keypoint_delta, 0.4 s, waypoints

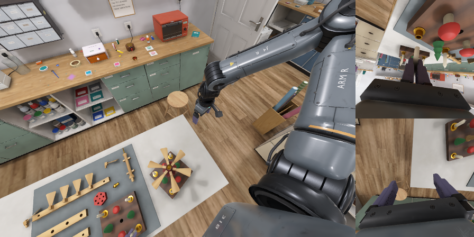R 131 566 351, 0 100 0, -72 0 -69, 94. L -205 726 -178, 40 64 65, -85 0 52, 11. Base. Camera 864, 0 86 51, 100 0 0

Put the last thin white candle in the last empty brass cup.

R500500500 L500514500510500494490500506 B500500500
